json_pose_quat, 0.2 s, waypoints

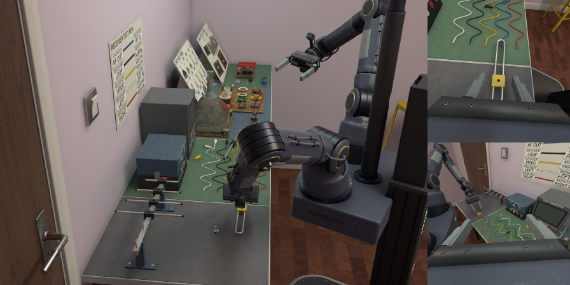R 384 -280 358, 24 93 -28, 97 -23 7, 110. L 320 207 63, 30 -63 -71, -90 -43 0, 53. Base. Camera -322 1420 958, 47 -76 -45, -85 -53 1
{"right": {"position": [0.384, -0.280, 0.358], "rotation": [0.348, -0.615, -0.513, -0.487], "gripper": 0.110}, "left": {"position": [0.320, 0.207, 0.063], "rotation": [0.203, 0.782, -0.496, 0.319], "gripper": 0.053}, "base": [0.000, 0.000, 0.000]}

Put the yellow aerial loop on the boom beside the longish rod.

{"left": {"position": [0.322, 0.202, 0.050], "rotation": [0.204, 0.780, -0.496, 0.323], "gripper": 0.044}}
